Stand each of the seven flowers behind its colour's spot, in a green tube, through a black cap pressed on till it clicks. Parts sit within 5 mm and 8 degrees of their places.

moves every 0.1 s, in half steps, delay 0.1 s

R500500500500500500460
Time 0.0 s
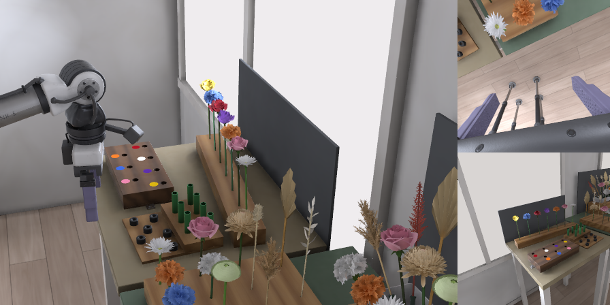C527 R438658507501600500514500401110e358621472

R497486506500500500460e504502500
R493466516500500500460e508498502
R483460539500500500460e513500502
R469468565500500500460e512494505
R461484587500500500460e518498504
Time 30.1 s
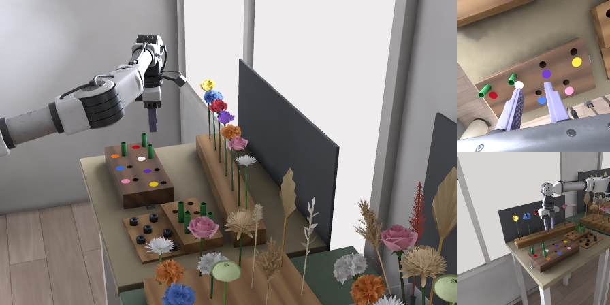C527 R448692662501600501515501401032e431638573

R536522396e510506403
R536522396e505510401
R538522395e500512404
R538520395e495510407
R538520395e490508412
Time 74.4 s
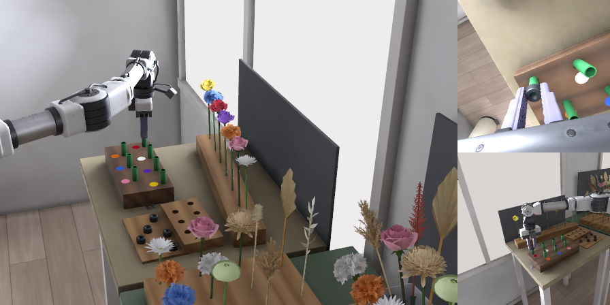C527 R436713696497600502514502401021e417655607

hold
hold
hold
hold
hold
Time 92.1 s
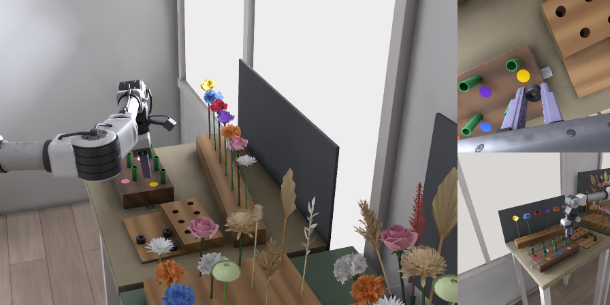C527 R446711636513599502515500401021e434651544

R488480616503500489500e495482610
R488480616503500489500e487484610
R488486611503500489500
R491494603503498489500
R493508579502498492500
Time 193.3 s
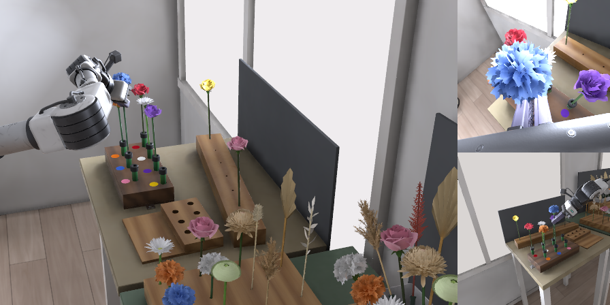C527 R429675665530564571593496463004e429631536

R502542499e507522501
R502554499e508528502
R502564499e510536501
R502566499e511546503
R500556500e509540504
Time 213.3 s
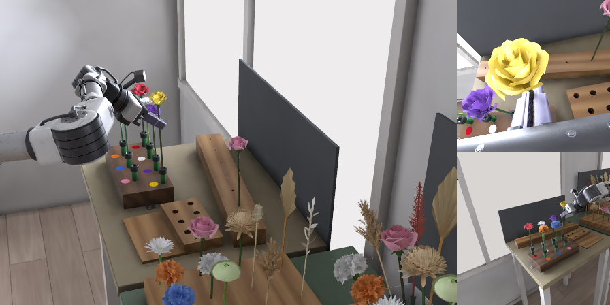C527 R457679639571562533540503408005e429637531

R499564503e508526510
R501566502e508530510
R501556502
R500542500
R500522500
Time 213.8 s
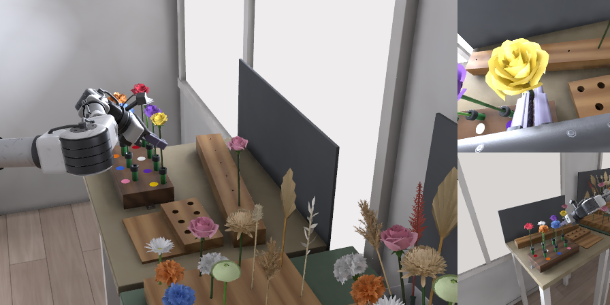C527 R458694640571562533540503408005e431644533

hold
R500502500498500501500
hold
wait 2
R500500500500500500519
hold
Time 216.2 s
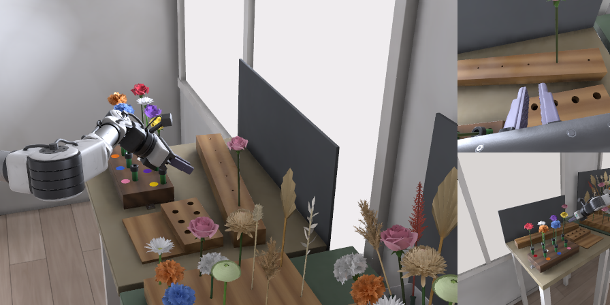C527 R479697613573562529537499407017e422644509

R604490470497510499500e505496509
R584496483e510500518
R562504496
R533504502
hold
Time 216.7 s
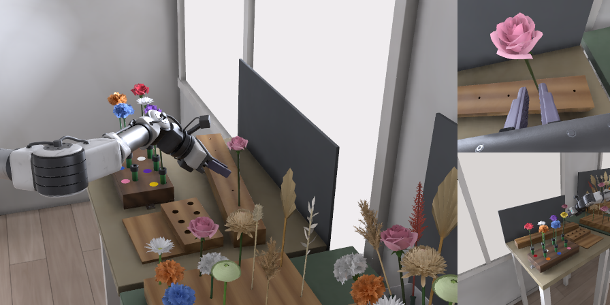C527 R501696608575562524533498405017e423644511

hold
hold
hold
R501500502500502500500
R509502504
R525504509
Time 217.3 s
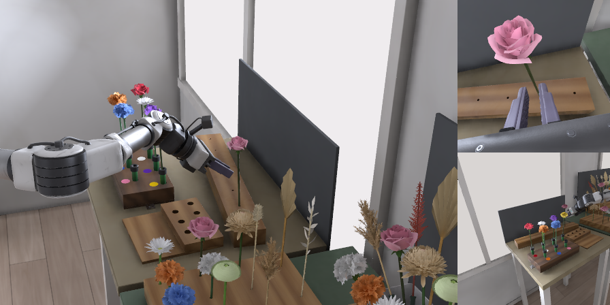C527 R501696608575562524532498405017e424644512

R536506512
R537504514e513502527
R526502511
R514498504499500498500
hold
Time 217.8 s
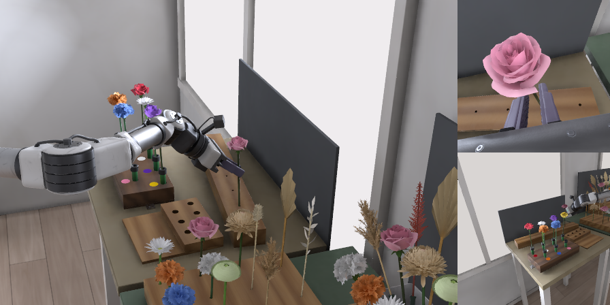C527 R509697611575562524532498405017e426645517

hold
R500502500500500500490
hold
hold
hold
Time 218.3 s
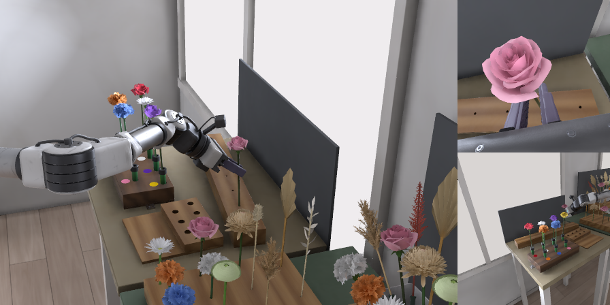C527 R509697611575562523532497405017e427646517

hold
R498500501
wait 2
R498476501
R498450501
R498428501e491458496
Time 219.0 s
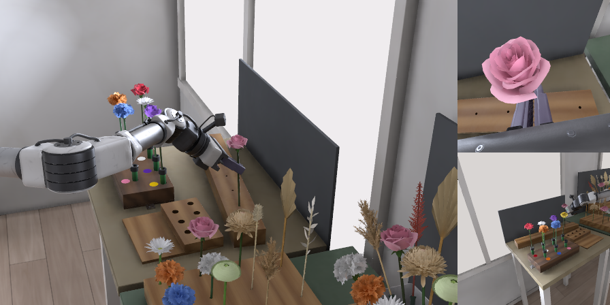C527 R509694611575562523532497405005e426645517

R494426501e490454499
R471434505e487458493
R444450510e485462490
R417460516503502501500e484466488
R400466521e484464491
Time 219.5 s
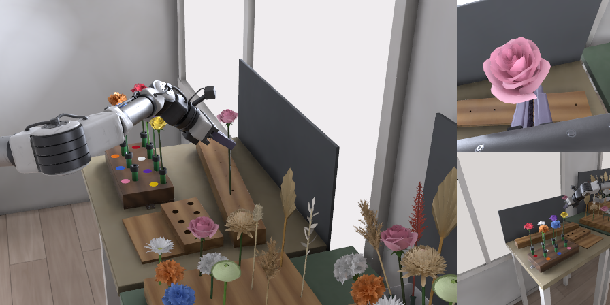C527 R501678613575562524532498405004e424635516

R390472524e487474493
R388472525503500501500e498502496
R387474523e503508501
R388474525e503492510
R389478531501500502500e504474528
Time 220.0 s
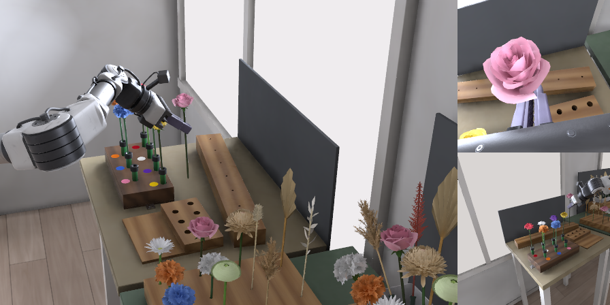C527 R473670619575561525531500405004e421631514

R391484542e519494542
R398492556504500503500e532514567
R407500567
R418506575
R430512575500498500500
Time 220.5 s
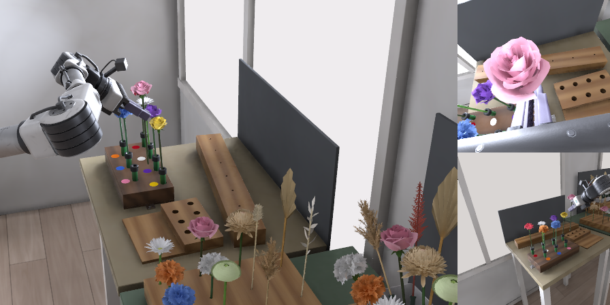C527 R447668632574562526531502405004e426630527

R452522558e515498576
R474530535e508502548
R490522515501500502500
hold
hold
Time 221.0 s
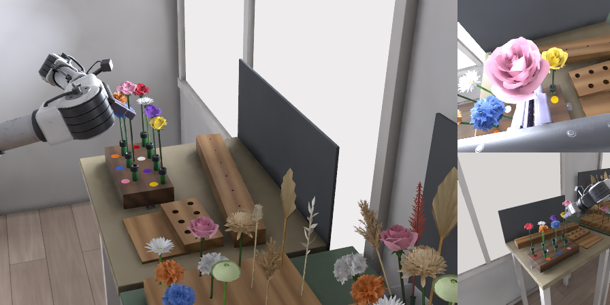C527 R438673643574562527532503405004e430629544

hold
R500510500
R500522500502500499500
R500528500
R500530500
R500542500e504512507
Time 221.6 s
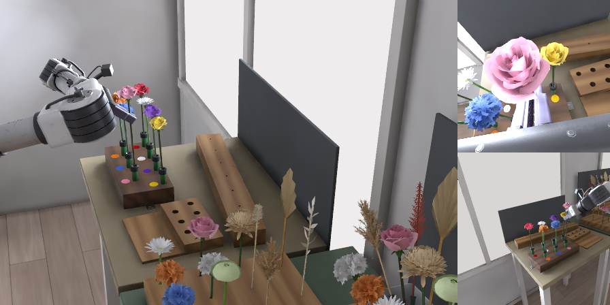C527 R438676643574562527532503405004e431632545

R499556503
R501564502
R501564502
R501554502e508526510
R501540502e503514510
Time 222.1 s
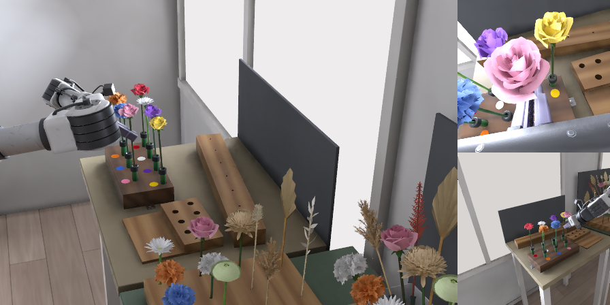C527 R438690643574561527532503405004e433638547

R500522500e502508504
hold
R500502500
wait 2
R500500500
R501500497
hold
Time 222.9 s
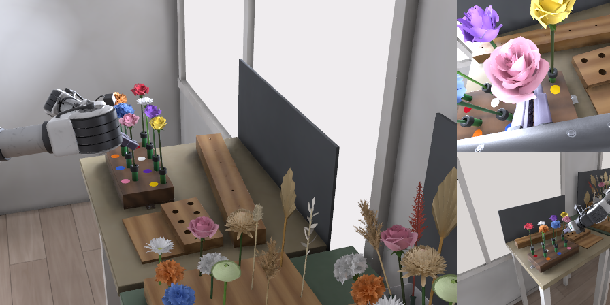C527 R438695643574561527532503405004e433640548

R500502500
hold
R500502500
hold
hold
R500502500500500500520
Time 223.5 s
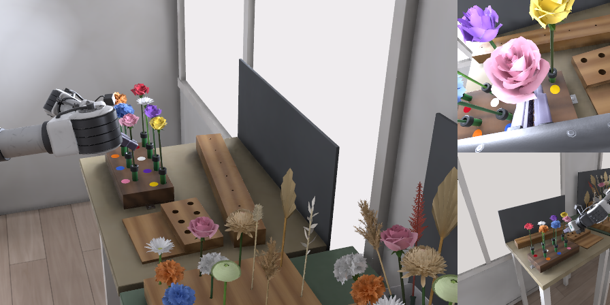C527 R438695643574561527532504405004e433640548

hold
hold
hold
hold
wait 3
R497498499499500498500
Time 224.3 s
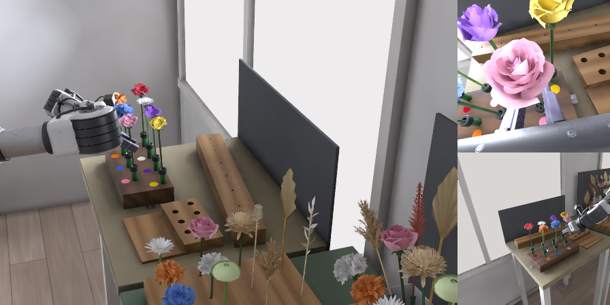C527 R438696643574561527532503405024e433641548

R496498497501500497482
R496498497
hold
hold
hold
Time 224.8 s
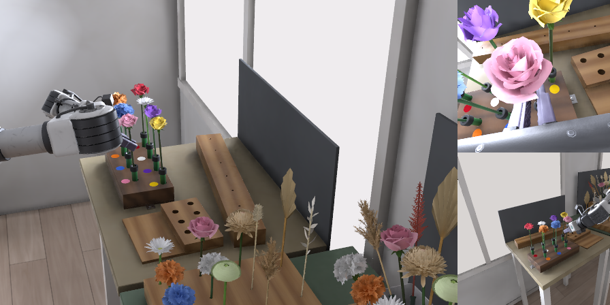C527 R437695643575560528532503405005e433640548

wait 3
R503498505495500503500
R509498511491500505500
R510498515489500509500
R509498513489500509500
R505498509492500507500
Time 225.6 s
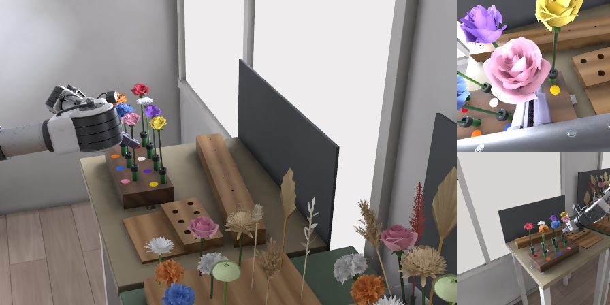C527 R439695644573564524532500405004e433640550

hold
R498500496502500499500
R496500493505500497500
R495500491505500497500
R496500493505500497500
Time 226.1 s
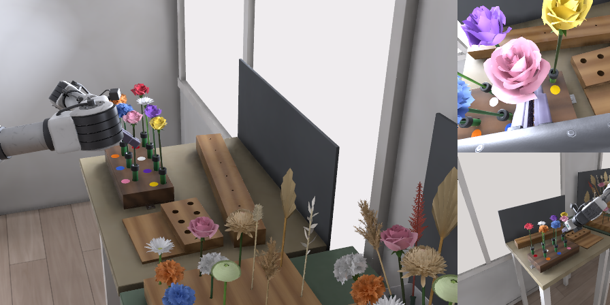C527 R439695645572566523532498405004e433640551

hold
hold
hold
R498500496504500498500
R497500495505500497500e499498494
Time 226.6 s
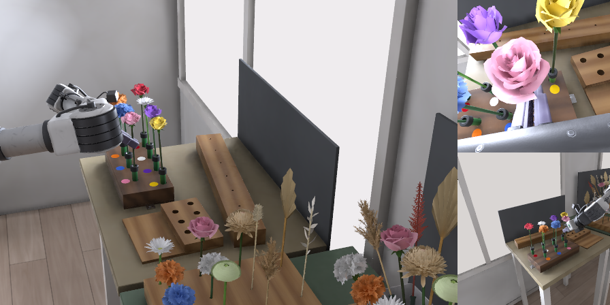C527 R438695644572564525532500405004e433640549

R497502495e499494494
R499504498
hold
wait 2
R500500500500500500520
hold
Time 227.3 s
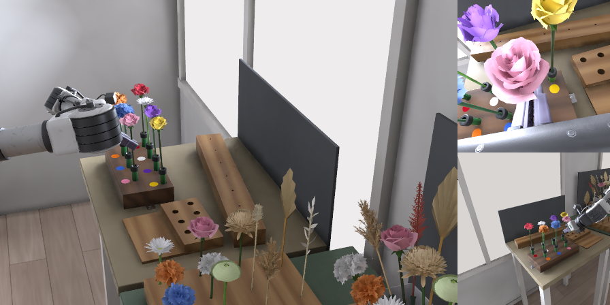C527 R438695643573563526532502405004e433640548

hold
hold
hold
hold
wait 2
R479498491500498500500
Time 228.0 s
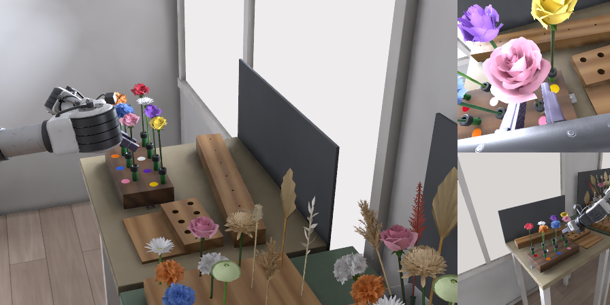C527 R438695643573563526532502405024e433640548

R461496483500496500497
R468490474499490503500
R490486469498482505500
R513486465498472505500e480482397
R526490465497464504500
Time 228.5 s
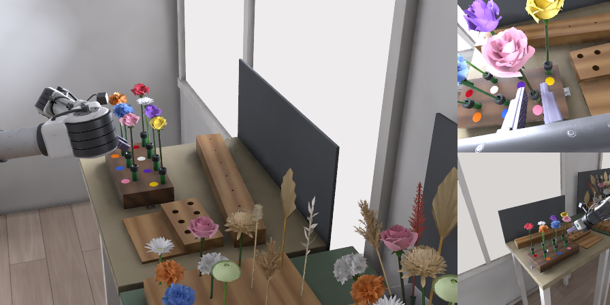C527 R433693638569565533541502409021e432639542

R537494473500462500500
R542498481503462496500
R546502488505462493500
R544502492506462490500e465516424
R539502492509462488500e464520431
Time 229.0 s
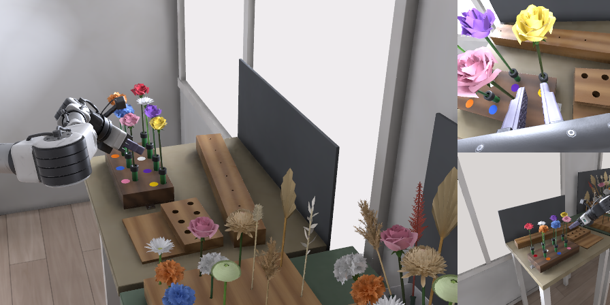C527 R443692632556562554569501427021e424640514

R533502493513464486500e465522437
R527502492516466487500
R522504495514470488500
R521504505511478491500
R519508517509486495500
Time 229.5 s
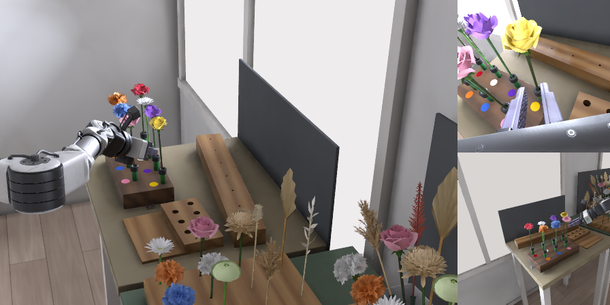C527 R451693630544550575587498450021e416645499

R511506517
R504504507502498499500
hold
hold
R510502518
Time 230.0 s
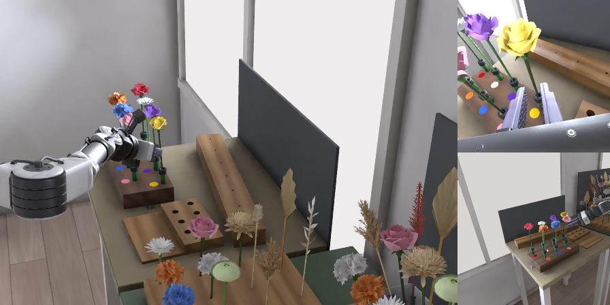C527 R453694633541547578589498454021e416648499

R516504533503500501500
R519506538
R516504530
R510502518
hold
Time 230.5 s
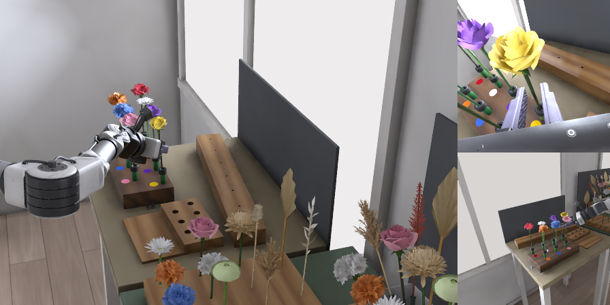C527 R457695640541546579589499454021e421651505

hold
R500500500501500502486
hold
R500500500500500500500
hold
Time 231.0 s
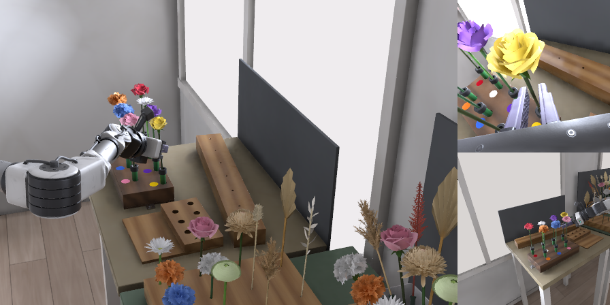C527 R457695640541546579589500454009e421651506

hold
hold
R501498502498500501500
R502496504496498502500
R502498504495498503500
R504500503493498504500
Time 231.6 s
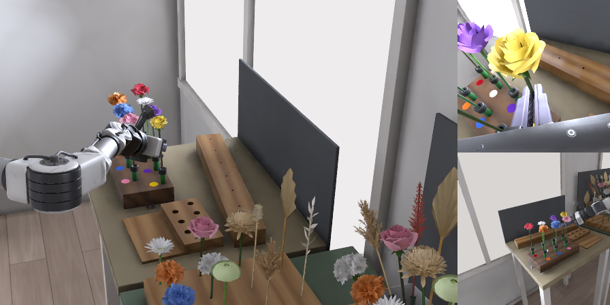C527 R457695640540548578589499455005e421649507

R503502501
R503502501e501484506
R500504500
hold
hold
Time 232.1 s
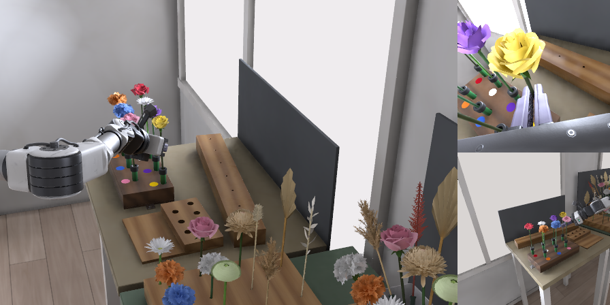C527 R457695641539550577590500456005e422643509

hold
R498498501
hold
hold
R500502500
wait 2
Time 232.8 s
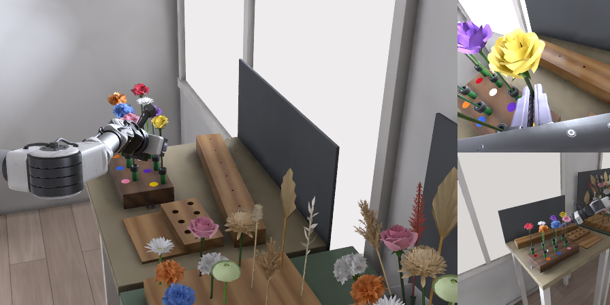C527 R457695641539550577590500455005e422644509

hold
R500500500500500500519
hold
hold
hold
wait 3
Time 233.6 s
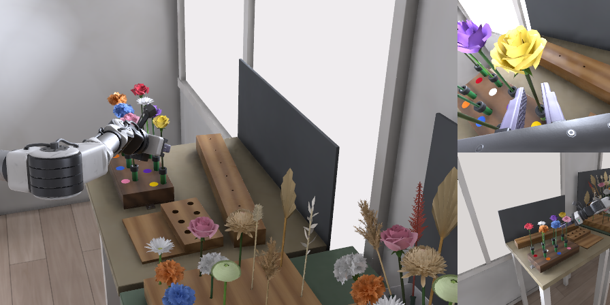C527 R457695641539550577590500455024e422644509

hold
hold
hold
hold
hold
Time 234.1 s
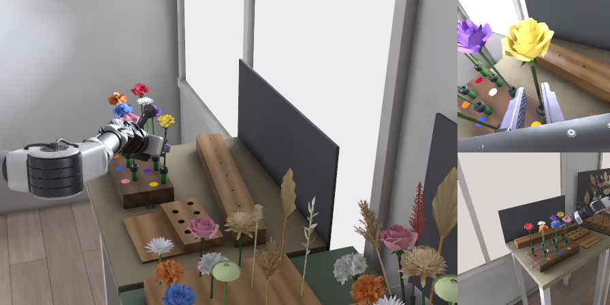C527 R457695641539550577590500455024e422644509

R506500503500498504500
R511500508501498506500
R514500508501498506500
R510500506501498506500
R506498503500498504500
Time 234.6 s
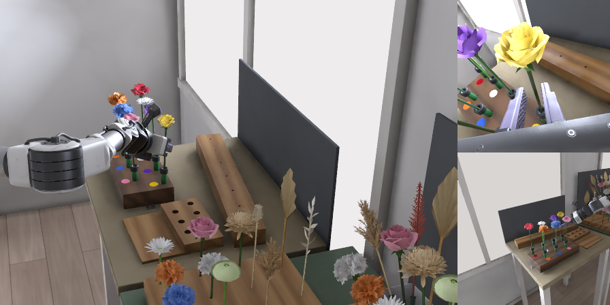C527 R459695642536551578590503457024e423641511

hold
hold
R500502500500500500483
hold
R500500500
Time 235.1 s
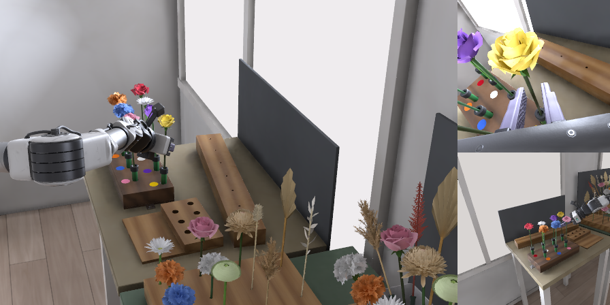C527 R460695642534552579590505457024e423638512

hold
hold
hold
hold
hold
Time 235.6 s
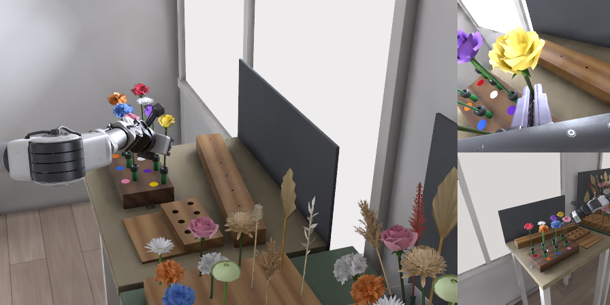C527 R460695642534552579590505457004e423638512

R496498497501500497500
R494496497503500494500
R493496495505500493500
R492498493505500493500
R490500494504500491500
R491500496504500491500
